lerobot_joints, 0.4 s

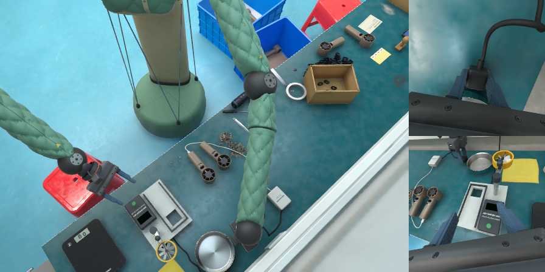R joints 98 22 -132 89 -5 7 -81, 873 59 209, 27 72 -64, 94 -34 0, 75. L joints 56 32 -54 44 60 -79 -49, 977 484 36, 0 -1 -100, 81 58 0, 35. Torso joints 802. Camera 1084 362 1221, -40 -4 -91, -8 100 -1
{"right_j1.pos": 97.7, "right_j2.pos": 22.2, "right_j3.pos": -131.6, "right_j4.pos": 89.1, "right_j5.pos": -5.2, "right_j6.pos": 6.6, "right_j7.pos": -81.4, "right_grip.pos": 68, "left_j1.pos": 55.9, "left_j2.pos": 31.8, "left_j3.pos": -54.4, "left_j4.pos": 43.8, "left_j5.pos": 59.6, "left_j6.pos": -79.0, "left_j7.pos": -48.7, "left_grip.pos": 32, "t1.pos": 802.5}

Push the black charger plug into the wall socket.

{"right_j1.pos": 97.8, "right_j2.pos": 22.2, "right_j3.pos": -131.7, "right_j4.pos": 89.2, "right_j5.pos": -5.2, "right_j6.pos": 6.6, "right_j7.pos": -81.4, "right_grip.pos": 68, "left_j1.pos": 53.9, "left_j2.pos": 36.3, "left_j3.pos": -52.1, "left_j4.pos": 54.2, "left_j5.pos": 58.3, "left_j6.pos": -76.9, "left_j7.pos": -39.5, "left_grip.pos": 23, "t1.pos": 802.5}
